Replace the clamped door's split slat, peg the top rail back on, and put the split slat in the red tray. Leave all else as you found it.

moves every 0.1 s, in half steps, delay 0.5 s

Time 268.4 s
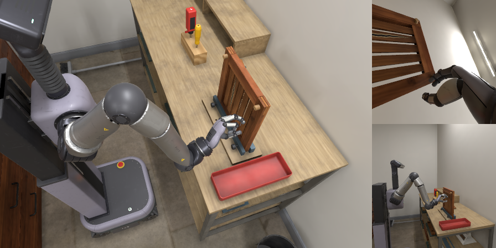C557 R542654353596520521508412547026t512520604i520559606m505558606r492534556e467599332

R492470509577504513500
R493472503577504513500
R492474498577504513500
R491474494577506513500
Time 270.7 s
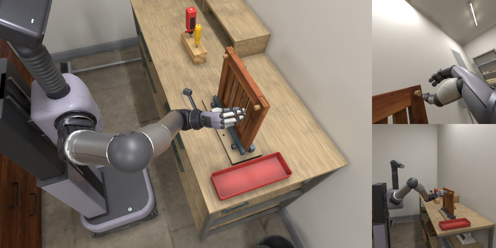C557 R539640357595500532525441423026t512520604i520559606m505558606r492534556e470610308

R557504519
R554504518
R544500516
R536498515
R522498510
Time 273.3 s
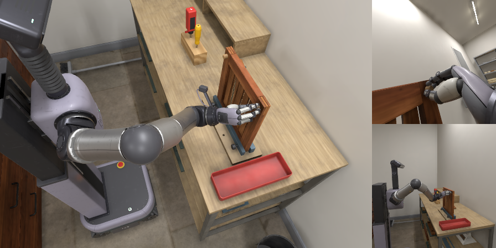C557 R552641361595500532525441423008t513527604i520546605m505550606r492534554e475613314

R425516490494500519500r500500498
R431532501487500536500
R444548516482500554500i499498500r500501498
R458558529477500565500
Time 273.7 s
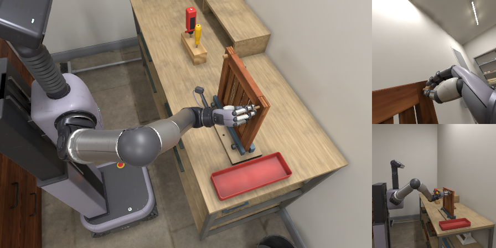C557 R548641359595500532526441423008t513528604i520546605m506550606r492534551e474612312

R465566534476500571500
R472570538474500572500
R480572541474500574500m499492497r500501499
R489576545474500574500
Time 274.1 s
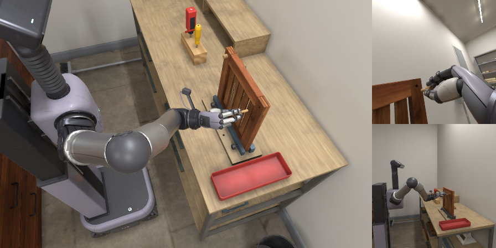C557 R537645358594513532533442426008t513528604i520546605m506550606r492534549e469609307

R499580549476500575500e520500543
R508582552476498575500
R518586556476498575500t500510497i499497499m499491496
R526590558476500573500t500511496
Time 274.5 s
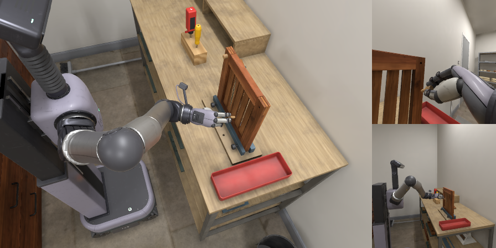C557 R532656363582551527554449433008t513528604i520546605m506550606r492535548e466606307

R533594561476500573500
R535596560478500571500
R535596553479498567500t499511497
R527584532484498550500
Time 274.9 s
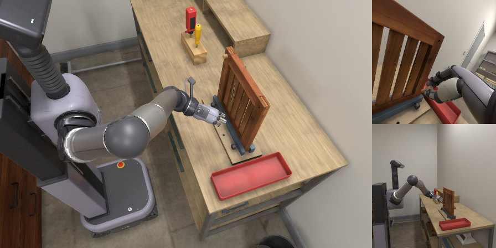C557 R532670370554582518571466438008t513528605i520546605m505550606r491536547e469605314

R519566510492498531500
R510550490
R505536483t499509497i500498499
R503522484t499507498m500492496
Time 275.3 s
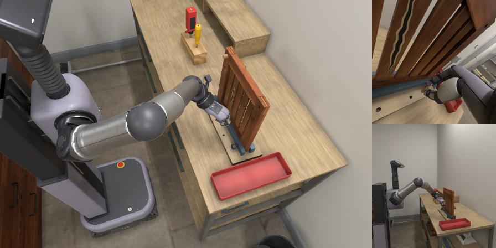C557 R536686378518598505580489441007t513528604i520546605m504550606r491536547e477611327

R502512492
Ri500499499
Ri500499500
hold
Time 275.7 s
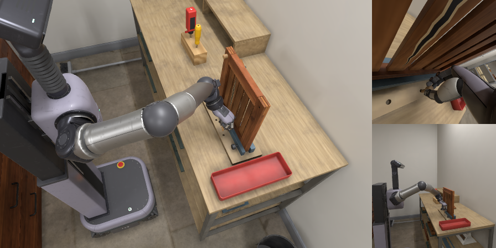C557 R539697380500600501581501442007t513528604i520546605m504550606r491536547e483619335

hold
hold
R500500500498500500500t498509497
R502504500
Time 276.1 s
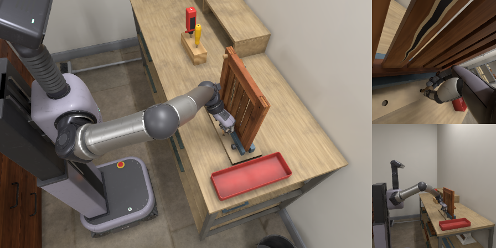C557 R539699378500600501581501442008t513527605i520545605m504549606r491536547e484621334

R502508498
R501510496
R498510498
R498508500
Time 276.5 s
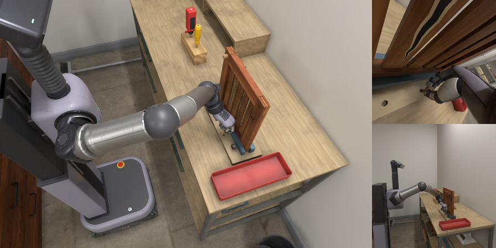C557 R539699378500600501581501442008t513527605i520545605m504549606r491536547e484621334

R498506502
R497504504
Rt499510497
Rm500491496
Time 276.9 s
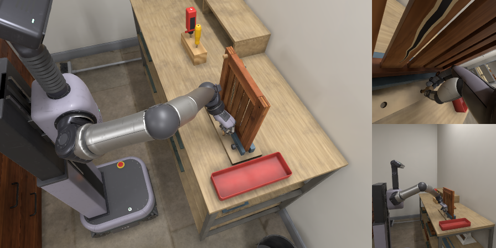C557 R540701378500600500581500442007t512527604i520545605m504550606r491536547e484622335

hold
Ri499499499
hold
Rt500511496m500491495
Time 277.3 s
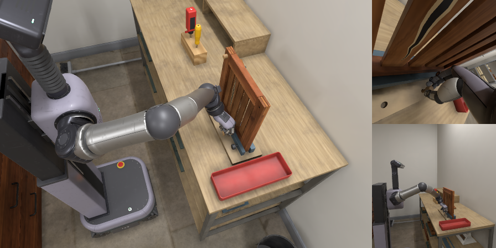C557 R540702378500600500581500442007t512527604i520545605m504550606r491536547e484622335

R498500500t500511497
R498508500
R498516500
R498516502
hold
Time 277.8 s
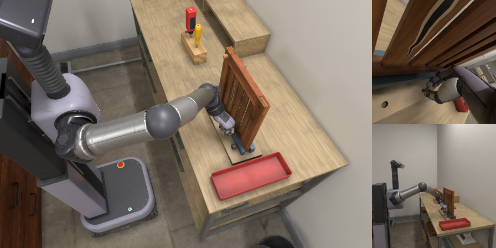C557 R540702378500600500581500442007t512527604i520545605m505550606r491536547e484622335

Rt499509497m500492497
hold
hold
Rt500504499i500499500m500496498
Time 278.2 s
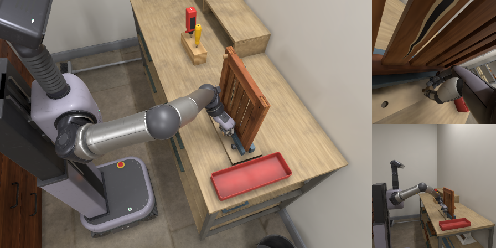C557 R540703378500600500581500442007t512528604i520546605m505550605r491536547e484623335

Rt501500500i500499500m500499500
Rt500498500i500502500m500501500
Rt500497500i500503500m500502500
Rt500497500i500505500m500504499
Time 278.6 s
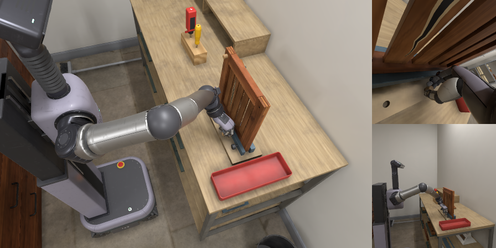C557 R540705378500600500581500442008t512528604i520546605m505550606r491536547e485624336

Rt500493500i500510500m500508499r500499502
Rt500495500i500510500m500506499r500499504
Rm500504500r500498505
Rt501500500i501506501r500499505
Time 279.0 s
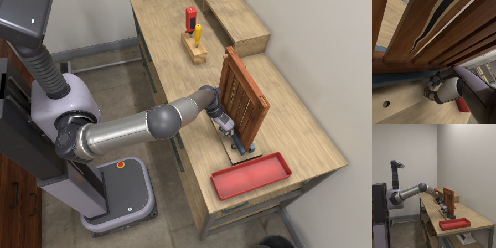C557 R540705378500600500581500442010t512526605i520546605m505551606r491536547e485624336

Rt501500500i501506501r500499504
R500482500i501506501r500500503
R498454500500500498500i501506501
R489424506504500489500i501506501
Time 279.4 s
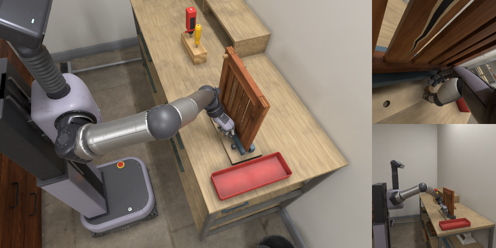C557 R540705378500600500581500442023t512520605i519553605m505558605r492535549e485624336

R466402516509500473500i500501500
R446390526515500456500i500498500
R430388536519500443500e449424480
R425392543523500433500i500498500
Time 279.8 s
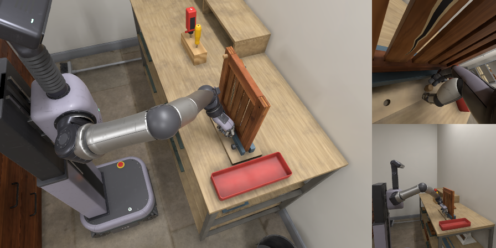C557 R539704378500600500581500442025t513520605i520556605m505559605r492534555e485623336

R426396547524500429500
R431402550526498428500
R439404552526498428500
R451410556526500428500
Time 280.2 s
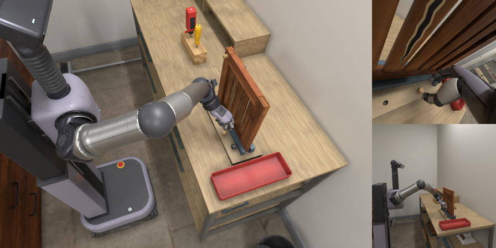C557 R536691380511599504581493442027t513520605i520561606m505559605r492534555e480615332

R462414560526500428500
R475420567526500428500
R485424570526500426500
R496428573526500426500
